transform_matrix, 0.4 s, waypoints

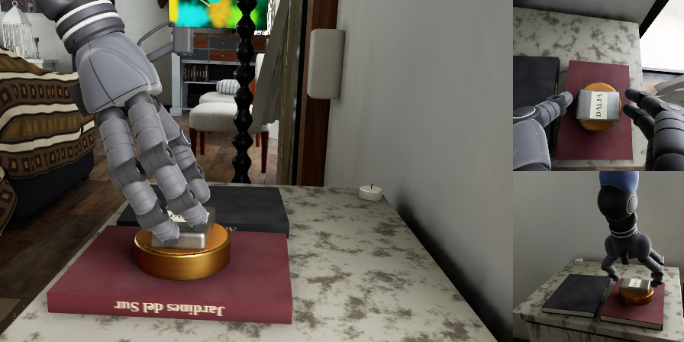R 359 -762 84, 31 -39 -87, -71 -70 6, 89, tips 0 -57 177, 15 55 178, -15 55 178. Camera 99 -1130 238, 67 69 -26, 73 -69 4
matrix: 0.632 -0.710 0.311 0.359 -0.594 -0.701 -0.393 -0.762 0.497 0.064 -0.865 0.084; gripper: 0.089; thumb: 0.000 -0.057 0.177; index: 0.015 0.055 0.178; middle: -0.015 0.055 0.178

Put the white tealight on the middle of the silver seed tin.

matrix: 0.633 -0.709 0.310 0.410 -0.591 -0.702 -0.398 -0.755 0.500 0.068 -0.864 0.123; gripper: 0.069; thumb: 0.000 -0.046 0.177; index: 0.015 0.044 0.178; middle: -0.015 0.045 0.178
